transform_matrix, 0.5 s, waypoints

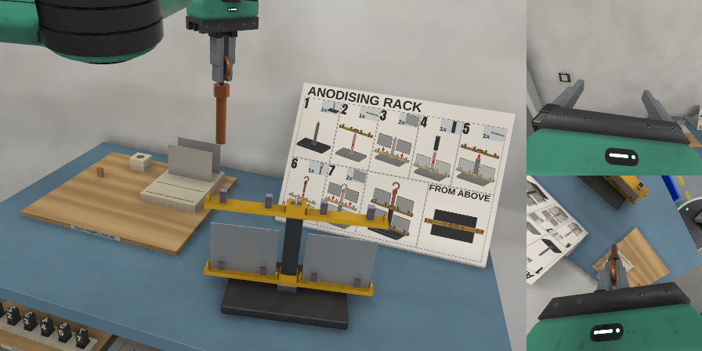R 420 -699 326, 0 -1 -100, -70 71 -1, 8. L 385 438 743, 94 -34 -7, -34 -94 -1, 110. Base. Camera -335 -818 529, 89 4 -46, 8 -99 7
right matrix: -0.711 -0.704 0.001 0.420 -0.704 0.711 -0.006 -0.699 0.003 -0.005 -1.000 0.326; gripper: 0.008
left matrix: 0.063 -0.339 0.939 0.385 -0.038 -0.941 -0.337 0.438 0.997 -0.014 -0.072 0.743; gripper: 0.110
base: 0.000 0.000 0.000

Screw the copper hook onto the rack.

right matrix: -0.851 -0.525 0.004 0.318 -0.525 0.851 -0.004 -0.803 -0.001 -0.006 -1.000 0.333; gripper: 0.001
left matrix: 0.063 -0.339 0.939 0.385 -0.037 -0.941 -0.337 0.438 0.997 -0.013 -0.072 0.743
